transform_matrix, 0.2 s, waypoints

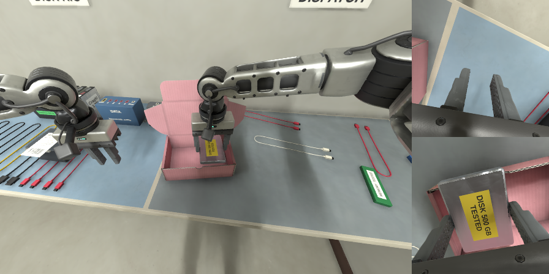R 433 -18 127, 0 0 -100, -8 100 0, 78. L 367 268 150, 1 0 -100, -8 100 0, 30. Base. Head 0 45. Camera 122 0 482, 71 0 -71, 0 -100 0
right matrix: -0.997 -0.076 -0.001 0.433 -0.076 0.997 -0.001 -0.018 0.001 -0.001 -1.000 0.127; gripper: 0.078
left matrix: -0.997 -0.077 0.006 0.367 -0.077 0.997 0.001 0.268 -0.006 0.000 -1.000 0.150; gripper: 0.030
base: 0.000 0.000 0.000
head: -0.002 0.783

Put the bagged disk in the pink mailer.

right matrix: -0.997 -0.077 -0.001 0.444 -0.077 0.997 -0.002 -0.017 0.001 -0.002 -1.000 0.120; gripper: 0.072
